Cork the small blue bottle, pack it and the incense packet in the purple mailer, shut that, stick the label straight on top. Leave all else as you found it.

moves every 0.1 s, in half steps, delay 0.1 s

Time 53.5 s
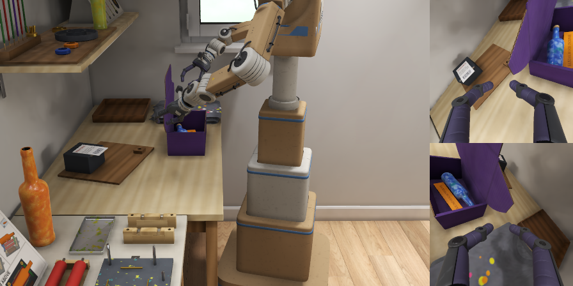C524 R462660793439562450422465552028t500477646i500522647e552592822 L451660664441563550579534550029t500523646i500478647e528590592

R449498497
R463496499
R482496499
hold
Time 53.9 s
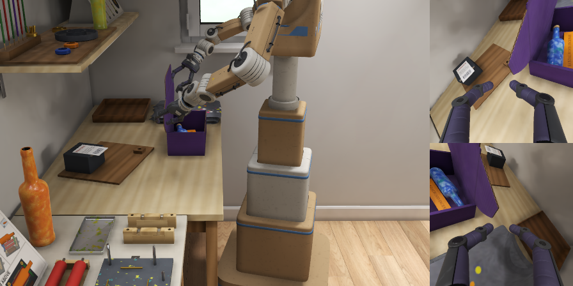C524 R452660793440563450421466551028t500477646i500522647e541588816 L451661663441563550579534550029t500523646i500478647e528590592

hold
hold
hold
R504498492 L502498509
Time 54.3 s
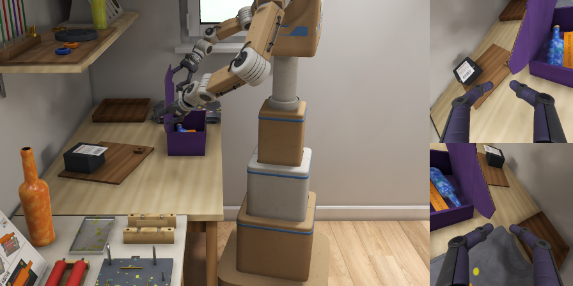C524 R451660793440563451421466551028t500477646i500522647e541588816 L451660663441563550579534550029t500523646i500478647e528590592

R503498482 L502498519e490506510
R503498475 L504498527
R503498469 L502498532
R505498468 L503498533
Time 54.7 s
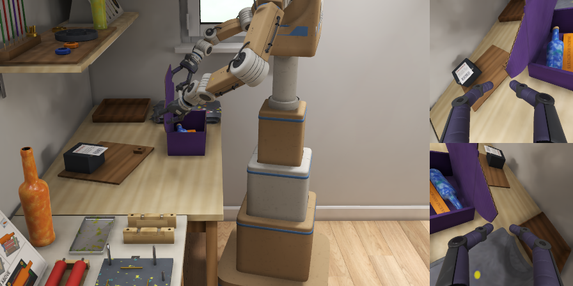C524 R451661789440563451421466551028t500477646i500522647e542589816 L451661667441563550579534550029t500523646i500478647e527591594

R505498468 L503498533
R503498472 L502498529
R503496478 L503498523
L503498513
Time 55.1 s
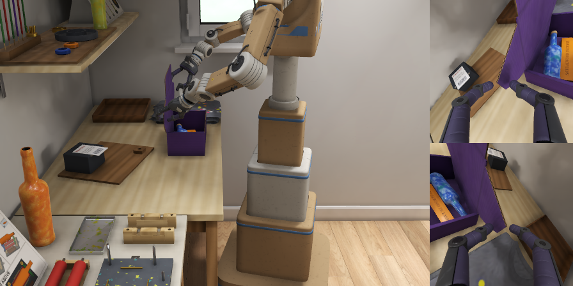C524 R451661783440563451421466551028t500477646i500522647e543592814 L451661673441563550579534550029t500523646i500478647e526594597

R505498496
hold
Rt500505500i500495500 Lt500495500i500505500
R503496500
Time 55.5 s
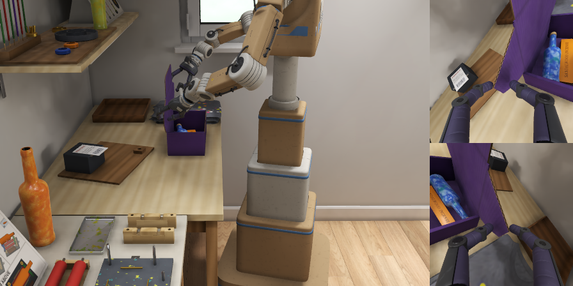C524 R451661781440563451421466551027t500478646i500521647e544593814 L451661675441563550579534550027t500522646i500478647e526595599

Rt500505500i500495500 Lt500495500i500505500
Rt500505500i500495500 Lt500495500i500505500
Rt500505500i500495500 Lt500495500i500505500
Rt500505500i500495500 Lt500495500i500505500
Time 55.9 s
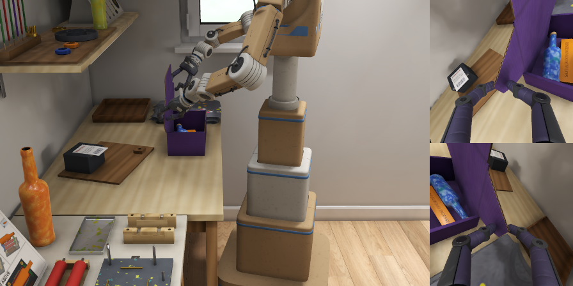C524 R451661781440563451421466551015t500484646i500516647e544593814 L451661675441563550579534550016t500516646i500484647e526595598

Rt500505500i500495500 Lt500495500i500505500
Rt500505500i500495500 Lt500495500i500505500
Rt500505500i500495500 Lt500495500i500505500
Rt500500499i500497500 Lt500499500i500503500
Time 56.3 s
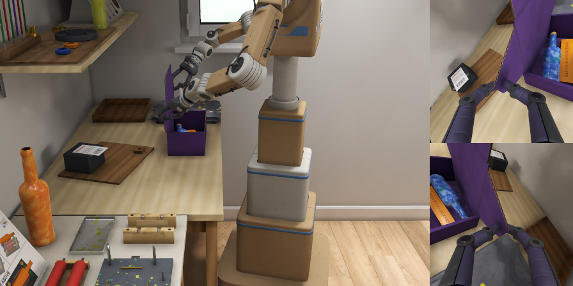C524 R451661781440563451421466551004t500490647i500511647e544593814 L451661675441563550579534550005t500510647i500489647e526595598

Rt500507497i500489495 Lt500493497i500511495
Rt500514493i500479489 Lt500486493i500521489
Rt500519490i500473484 Lt500481489i500528483
L503496500498500501500i500526485
Rt500518491i500474485 Lt500482491i500527485
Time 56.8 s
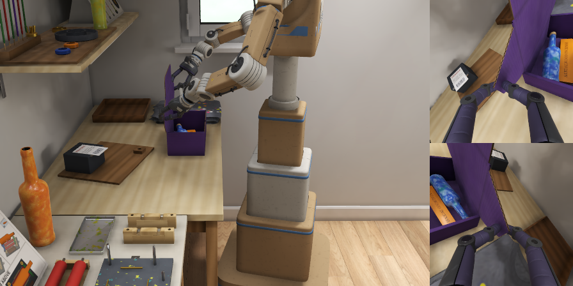C524 R451661781440563451421466551000t500492645i500508646e544593814 L451661675441563550579534550000t500508645i500491646e526595599

L502496499
R504496502501502502500
hold
L502496499
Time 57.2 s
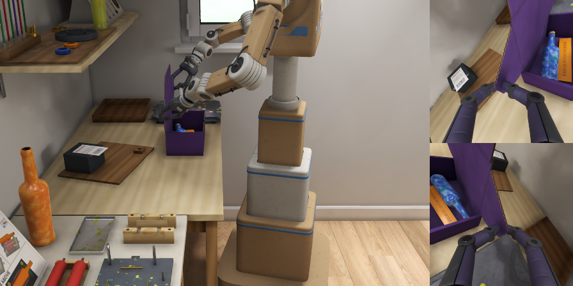C524 R451661781440563451422465551000t500492645i500508646e544593814 L451661675441563550579535550000t500508645i500492646e526595599

R504496502499502498500 L504496499502498499500
R514496499496508495500 L513496500505492496500
R526496497491516492500 L525496503509484493500
R541496493485522491500 L539496507515478490500
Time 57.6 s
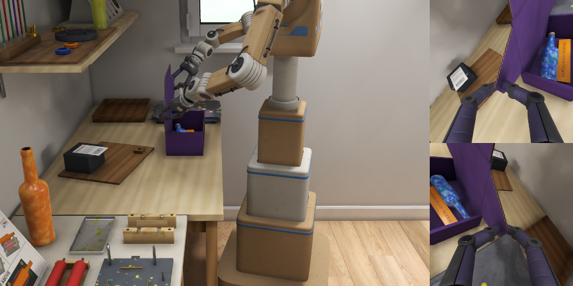C524 R453661781440564452423468555000t500492645i500508646e548595815 L452661675440564549578532554000t500508645i500492646e528596598

R548496487481526489500 L547494511518472488500
R549498479480528488500 L549496520520470487500
R546498474480530488500e554526498 L546496529520470487500
R544498465479530486500e552526492 L544498536520470487500
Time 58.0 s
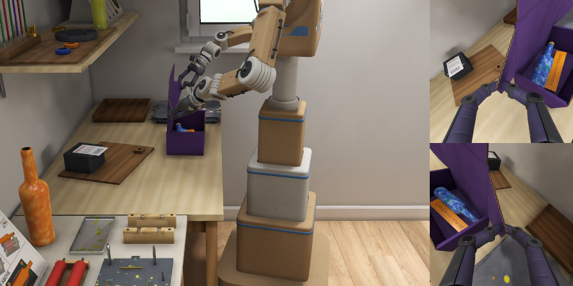C524 R461661779437563455431480570000t500493645i500508645e558600816 L460661677438563546570519569000t500507645i500492646e534598599

R540498458480530488500 L541496542520470489500
R535498454480530488500 L536496545520470489500e536536545
R531496449478528489500i500477488 L533496548521472488500t500482490i500523487
R523498446478530489500 L525496554521470488500
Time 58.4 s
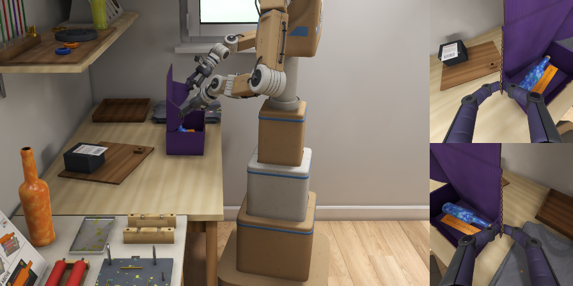C524 R469661771433564462450499586000t500492645i500506644e571607811 L469661685434563540552500586000t500508646i500494645e544607609

R518498445480528491500 L520498553521472491500
R519506449481524495500 L519504549519476495500
R522514457483518501500 L521512542516480500500t500481489i500521489
R529526472491508507500t500519489i500479489 L527522527511490507500
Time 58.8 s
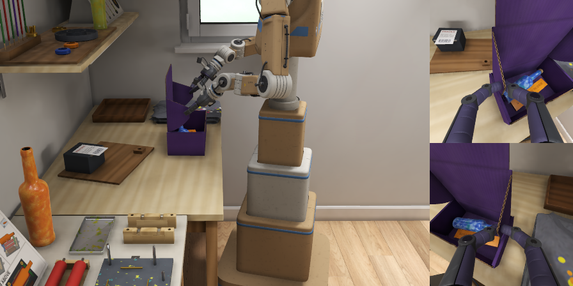C524 R473662761430562466468515593000t500491646i500505644e577612802 L472662695430562536534485593000t500509646i500495644e551613622

R532536485496500514500 L531534513506500513500
R532542492498494517500 L532540505501506517500
R528546493498492517500 L529542505501508517500
R525544496501492514500 L524540501500508516500
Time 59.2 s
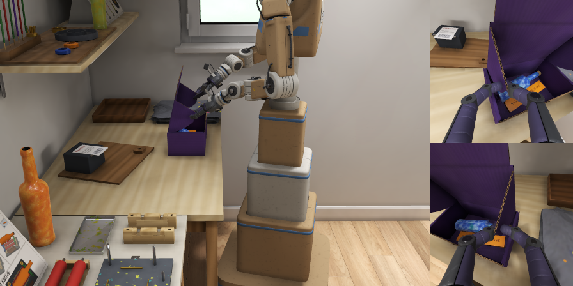C524 R479669759424554465468515593000t500490647i500505644e584613799 L478669697424554536533485593000t500509646i500495644e557613625

R520540497504492515500i500480490 L520538499497508515500i500520490
R514534499506492513500 L514532499496510514500
R511528501506490511500 L512526498493510511500
R508518504509488508500 L508516494492510509500
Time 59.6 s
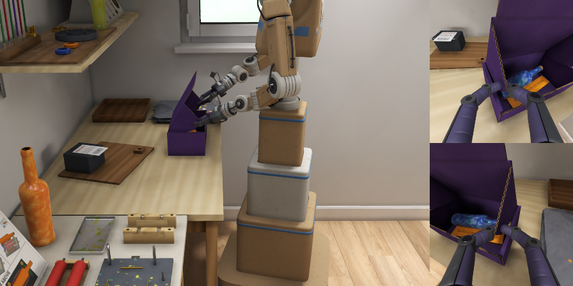C524 R482676760419547464463509593000t500491646i500506644e584614798 L481676696420546538539491592000t500509646i500494644e558614628

R505510503512490506500 L505508493489510509500
R504506502508492504500t500521488 L503504495491508505500t500479487
hold
hold
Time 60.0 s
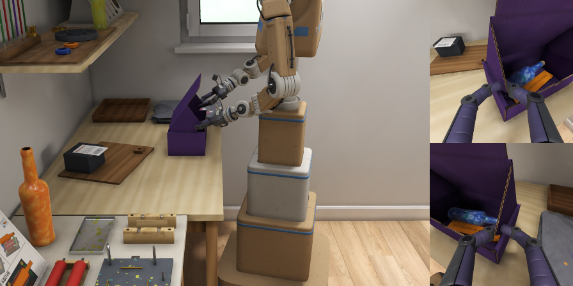C524 R482678761419545463459502591000t500491646i500506644e584613799 L482678695419545539542498591000t500509646i500494644e557614628

Ri500481491
Lt500484492i500515494
Lt500494497i500505498
Lt500501500i500499500
Lt500503500i500497500
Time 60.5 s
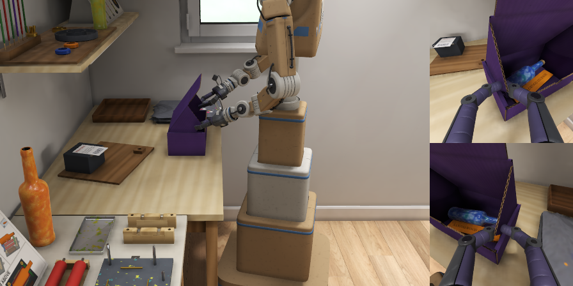C524 R482678761419545462459502591000t500491646i500506644e584613799 L482678695420545539543499590000t500510646i500494644e557614628

Lt500505500i500494501
Lt500508499i500489501
Li500491502
Lt500504500
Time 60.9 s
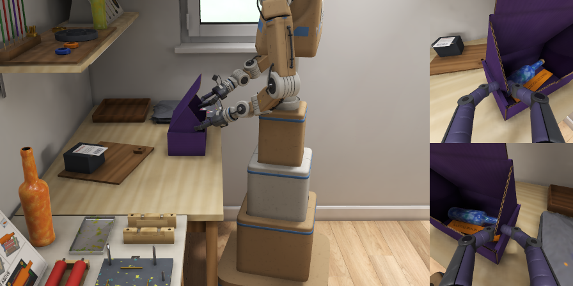C524 R482678761419545462459502591000t500491646i500506644e584613799 L482678695420545539543499590013t500517646i500487645e557614627

L504496499i500497501e493498495
L516490498
Rt500521487i500482492 L528480493500502500500t500505500i500493500
L538458487499508498500t500517500i500481501
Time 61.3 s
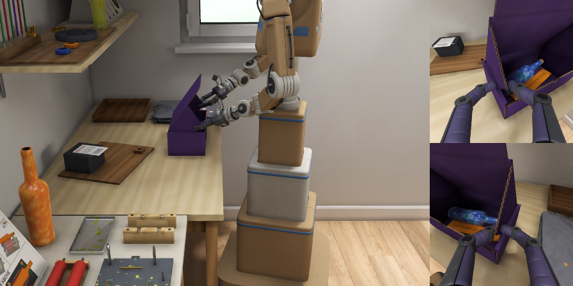C524 R482678761419545462459502591000t500491646i500506644e584613799 L484676694420545540544499590022t500520646i500482646e558613625

L536438481496518498500t500517500
L515428480494526499500i500487500
L491426482494534499500
L479426483493536498500
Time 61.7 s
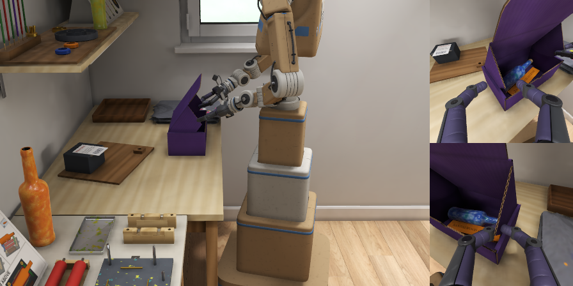C524 R482678761419545462459502591000t500491646i500506644e584613799 L488663691429548551559501581055t500536646i500465647e555606607

L478426485493536498500
L475426484493538498500
L475426484493538498500e405422430
L477428487492538496500
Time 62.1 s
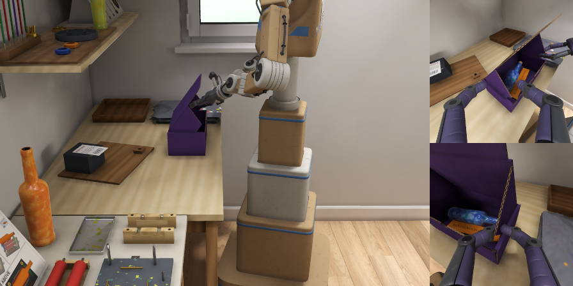C524 R482678761419545462459502591000t500491646i500506644e584613799 L484650688443552563576504565056t500537646i500464647e543597595

Rt500522487i500483493 L477430493492538496500
L475434504492538496500
L474440518492536496500
L471452541492534496500
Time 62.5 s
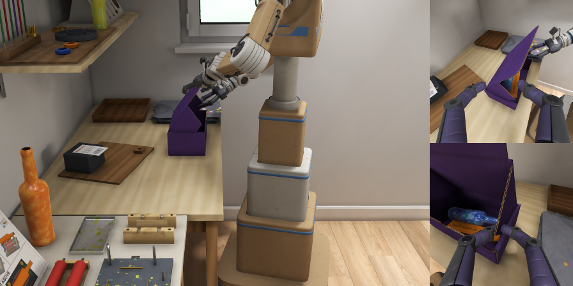C524 R482678761419545463459502591000t500491646i500506644e584613799 L478635689464558573591506540056t500537646i500464647e522579586

L470464565492534496500
L472480586492530496500
L475494600495526497500
L478502607495524497500
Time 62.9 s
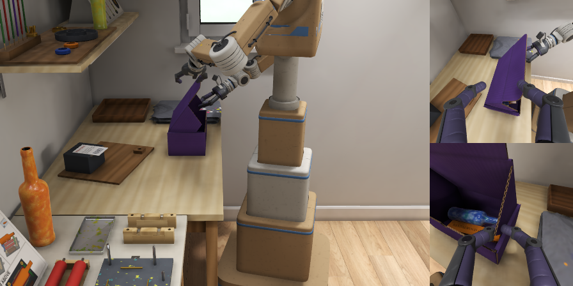C524 R482678761419545462459502591000t500491646i500506644e584613799 L472631705482563576598505519056t500537646i500464647e507584601

L479504609494522499500
L480504606494520499500
L481504605496518498500
L492508593496514498500
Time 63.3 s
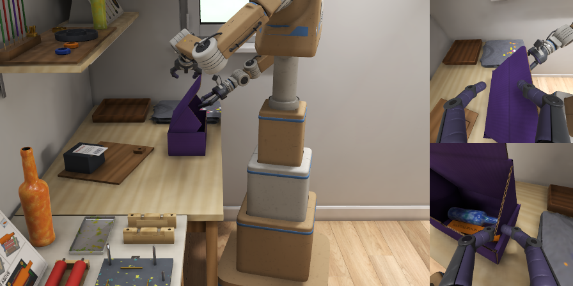C524 R482678761419545462459502591000t500491646i500506644e584613799 L468632725493565576600504505056t500537646i500464647e497587619

L505512580497510500500
Rt500523486i500484494 L516514564e490502562
L523516551498500501500
L528520539499498508500
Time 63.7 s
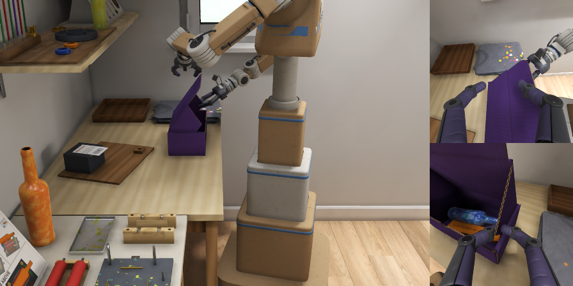C524 R482678761419545462459502591000t500491646i500506645e584613799 L470636742498566575600503499056t500537646i500464647e492588639

L535526528501498514500
L540536514500500523500
L539542504501500527500
L530550499500500528500t500502500
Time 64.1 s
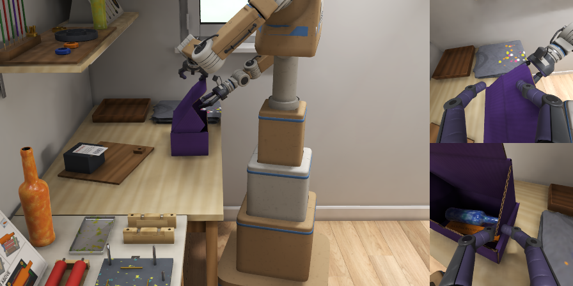C524 R483679761420546462458502591000t500492646i500506645e584613799 L476642747490566575599515499053t500534646i500464647e496592640

R499492498501498502500 L519560495500500526500t500504500
R499492498 L501562494t500506501
Ri500482492 L488562494t500499501i500505500
L482550494499498498500t500496500i500508499e501500517
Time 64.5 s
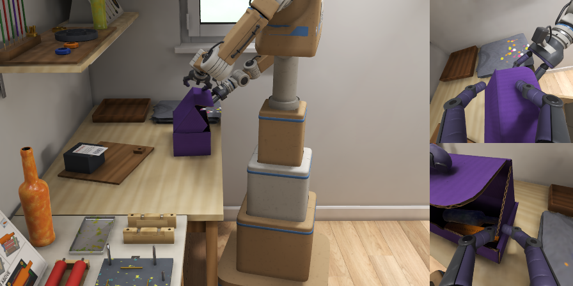C524 R482679761419546462458501591000t500493645i500507646e583613799 L477654747482563576596528499053t500534646i500465647e503599640

L482540494498498494500t500488498i500518496e493496521
L481530495498500491500t500481495i500527492
L483522495499500493500t500502501i500497501
L489516493i500492503
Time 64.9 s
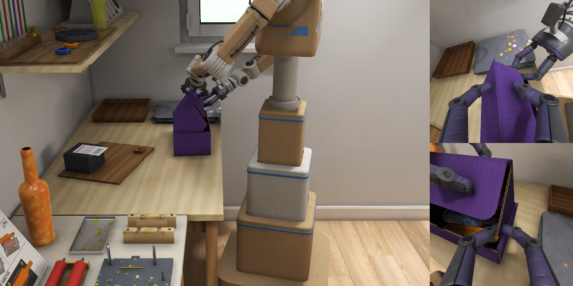C524 R482678761419545462458501591000t500493645i500507646e583613799 L474660747486564576597523499033t500526645i500477644e502598643

Lt500507502i500489503
Lt500504501i500492502
Li500498500
Li500501500
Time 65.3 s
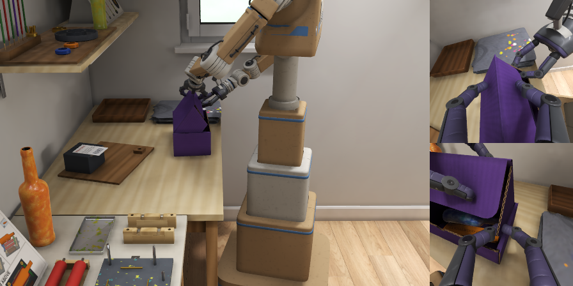C524 R482678761419545462458501591000t500493645i500507646e583613799 L474662747486564575598522499051t500534646i500467647e502599644

Lt500499500
Rt500516490i500486494
Rt500506497i500495498 Lt500498500
Rt500499500i500501500 Lt500497500
Rt500497500i500503500
Rt500495500i500505500 Lt500497500
Rt500490500i500510500 Lt500497500
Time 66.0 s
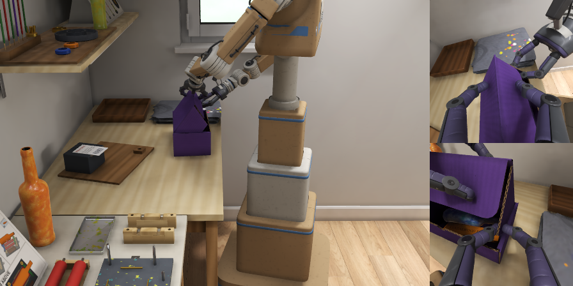C524 R482678761420545462458501591002t500491646i500509646e584613799 L474662747486564575598522499049t500533646i500468647e502599644

Rt500492500i500510500 Lt500497500
Ri500506501
R503496500 Lt500497499
R514490504500496500500 L498498497
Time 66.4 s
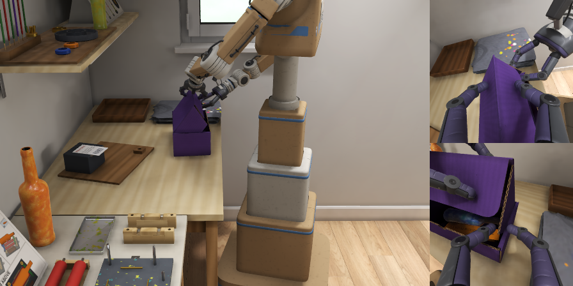C524 R482678761420546462457501590020t500482646i500519646e584613799 L474662747486564575598522499047t500532647i500468647e502599644

R528480513500492500500
R540462534500488500500
R542448553500486500500e532466579 L500500497
R525440573500490500500 L506504498499494508500
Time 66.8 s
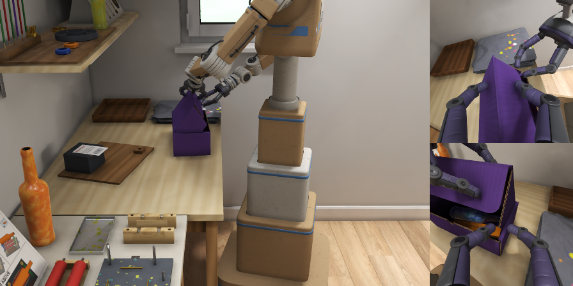C524 R487674765422546458453501588020t500481646i500518647e588611805 L474662747486564575598522500047t500531646i500468647e502599644

R503444577 L517512499498490517500i500501499
R496454562 L524520498499488524500i500502499
R495468542 L530528499498486530500
R499484518 L530532499498490532500
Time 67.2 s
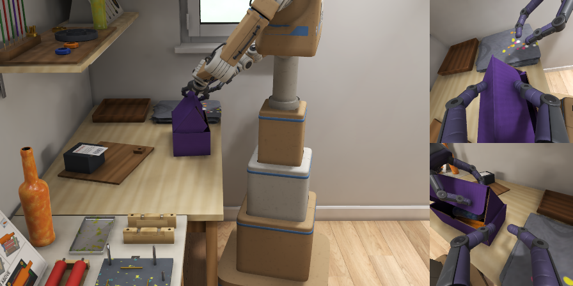C524 R490664779424546454449501586020t500481646i500518647e592603819 L476664747475563573595532505047t500530646i500467647e507602643

R499492506 L527534499497496535500i500504499
L524536498497498535500t500498500i500506499
L522534498498498530500t500497500
L522526498t500499500i500502500
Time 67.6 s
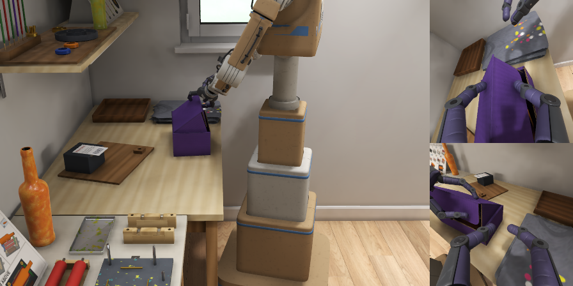C524 R490662782424546454449502586020t500481646i500518647e592602821 L481672747457556571583555508048t500530646i500466647e518609647

L522518498501500502500t500501500i500499500
L519516498501500492500t500504500i500498500
L517516499500500490500t500505500i500498500
L519522498501500492500i500501500
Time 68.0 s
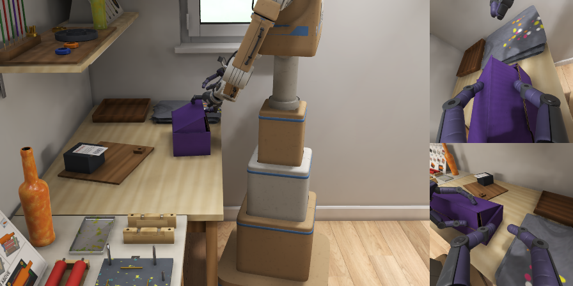C524 R489662782424546454449502586020t500481646i500518647e592602821 L484675748456555571582556508056t500531646i500459647e521610648

R502496499500498500500 L519532498501500492500i500505500
L514534499i500506500
L512532498i500507500
L509530498i500508499
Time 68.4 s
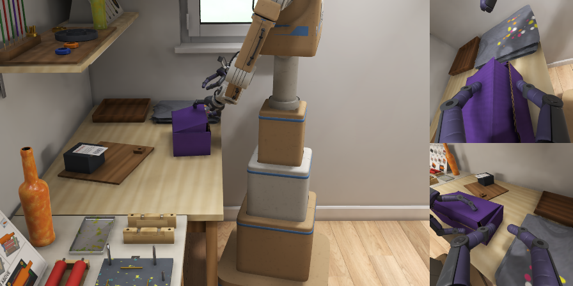C524 R490662782424546454449502586020t500481646i500518647e592602821 L487681748458556571585552508063t500535646i500456647e523611651

L506526498i500508499
L506520498i500509499
L504516499
L503508498i500508500
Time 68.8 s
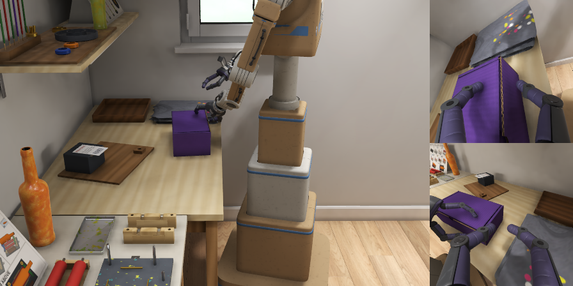C524 R490662782424546454449502586020t500481646i500518647e592602821 L488687748458556571585552508060t500535646i500459646e526611656

hold
R500498497
hold
Li500509500
hold
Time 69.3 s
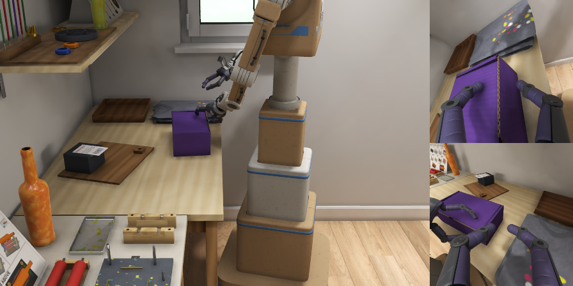C524 R489662782424546454449502586020t500481646i500518647e592602821 L489688748458556571585553508059t500535646i500459647e527611657

hold
R500496497 Li500510499
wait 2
R502498496
Li500510499
R502498496497502505500t500501500i500497499 L502494499e486496496
R500498497492502512500t500507498i500488496 L502480499
R500500497485504520500t500502500i500496499 L500456497i500509499
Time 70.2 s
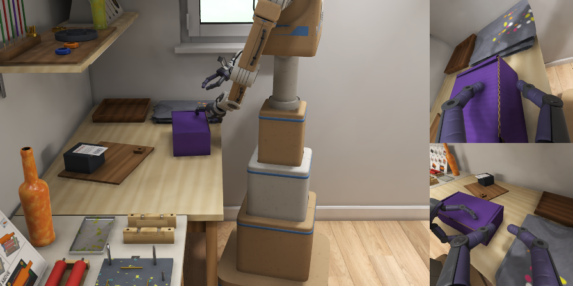C524 R489662782423544453449502586020t500482646i500518647e592602821 L488688748458556571585553508058t500535646i500461646e526611657

R500500497480506526500t500508497i500487495 L498426494t500502500i500501500
R500500497477506529500t500500501i500500501 L491420482499504508500t500489500i500511500
R500500497477506529500t500507498i500491497 L480432465497510518500i500511501
R498502497477506529500t500496502i500507503 L470454450496514527500t500488500
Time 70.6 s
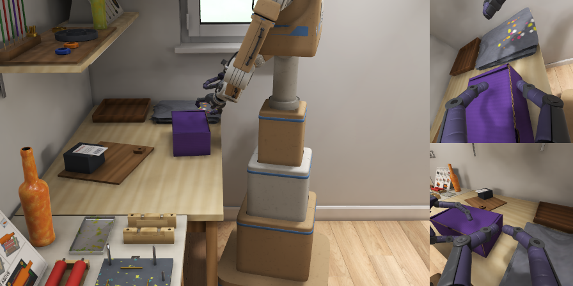C524 R489662782415521451451506587004t500488644i500508644e590607813 L487674746458556571583555506042t500531646i500472646e519609643

R498502497475506530500i500507503 L465476443497516531500t500495500i500504500e469482448
R498500497478506527500t500495502 L464492442497516531500t500496500i500502500
R499500496482504525500 L462496443497516531500t500496499i500507498
R500498497488504517500 L470496450497514528500t500498500i500501500
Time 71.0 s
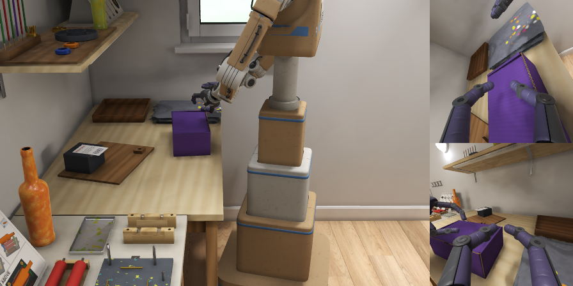C524 R488662782412498453453510588012t500485646i500513646e583611807 L480670736455550574572570496027t500523646i500479646e514607635

L476498460497512522500t500495499i500508498
R503498498498500501500 L486498473498508514500t500500501i500497501
hold
Li500496501
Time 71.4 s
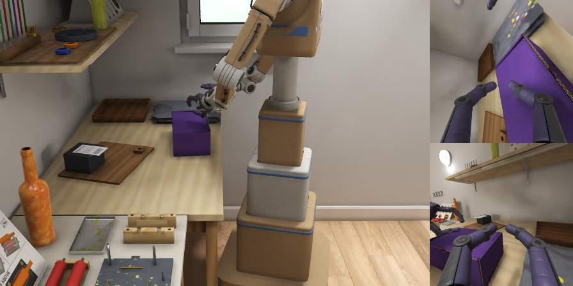C524 R488662781412489455454511588014t500484646i500515647e577612803 L475669727454544577559580489018t500518645i500484645e512604629

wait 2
R502496499
hold
R503496500e509506505 L502496499e493502498
Re516512508 Le491506495
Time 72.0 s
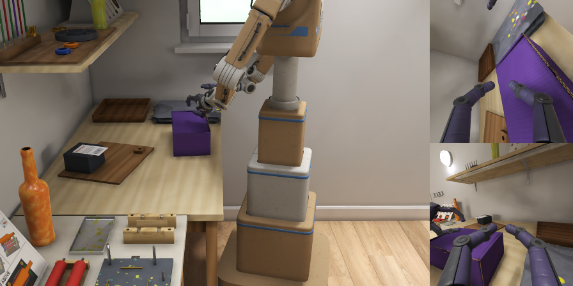C524 R488662781412489455453512588014t500484646i500515647e577612803 L475669727454544577559580489023t500520646i500480646e512605629

R502496499e522514508 Le493510491
Re523516510 Le493512491
Re526520510 Le491514489
Re526522510 Le491516489
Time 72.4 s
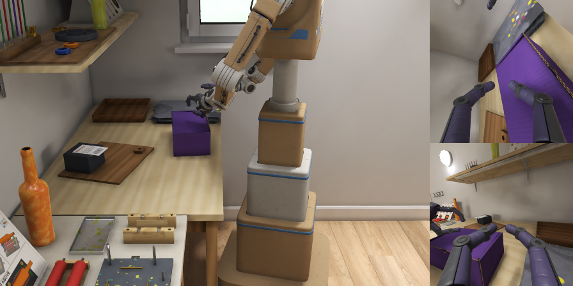C524 R488662781412489455453512588014t500484646i500515647e582616805 L475669727454544577559580489023t500520646i500480646e511607627

Re529524510 Le490518487
Re529526510 Le489520486
Re529530510 L502496499e489524486
Re529532510 Le489524483
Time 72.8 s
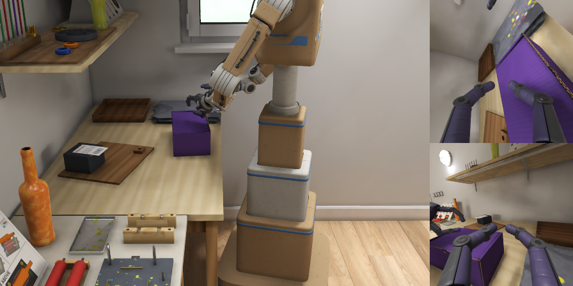C524 R488662781412489455453512588014t500484646i500515647e589621807 L475669727454544577559580489023t500520646i500480646e509611624

Re529532510 Le489526486
Re527534512 Le489528486
R502496499e526534510 Le487528487
Re523536510 Le487528487
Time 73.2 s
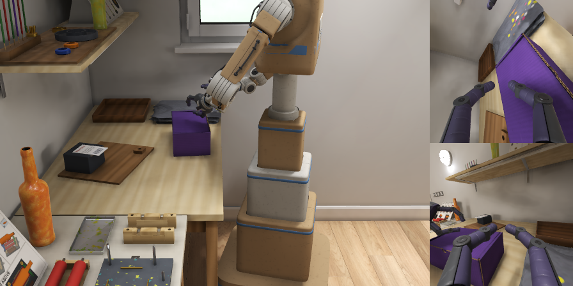C524 R488662781412489455454512588014t500484646i500515647e595628810 L475669727454544577559580489023t500520646i500480646e506617621

Re520534509 Le487528487
Re520534509 Le488528489
Re517534509 Le488528489
Re517536509 Le488528492
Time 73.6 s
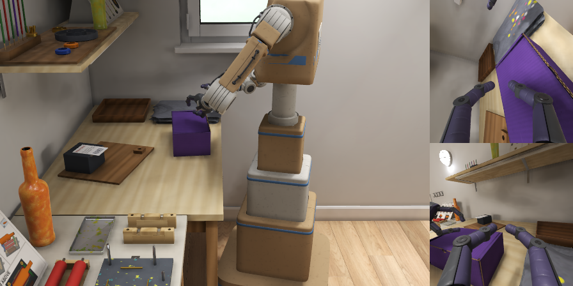C524 R488662781412489455454512588014t500484646i500515647e599636812 L475669727454544577559580489023t500520646i500480646e504623618

Re515534509 Le488528492
Re515534509 Le488528492
Re512534508 Le487526493
Re510534510 Le487526493
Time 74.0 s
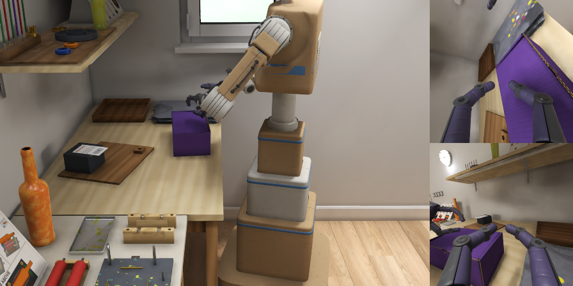C524 R488662781412489455454512588014t500484646i500515647e602641813 L475669727454544577559580489023t500520646i500480646e502628617

Re510534510 Le486526496
Re509534508 Le486526496
Re507534509 Le485524497
Re506534511 Le485524497
